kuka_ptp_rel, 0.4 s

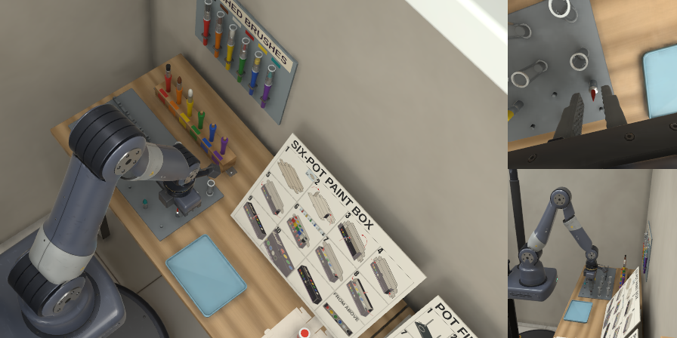R joints -5 35 112 0 33 6, 403 30 60, 0 0 -100, -3 -100 0, 26. Torso joints 510. Base. Camera 8 -443 1509, 37 27 -89, 74 -66 11

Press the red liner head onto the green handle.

PTP_REL {A1 0.08, A2 4.96, A3 -0.07, A4 0.05, A5 -4.89, A6 -0.14}
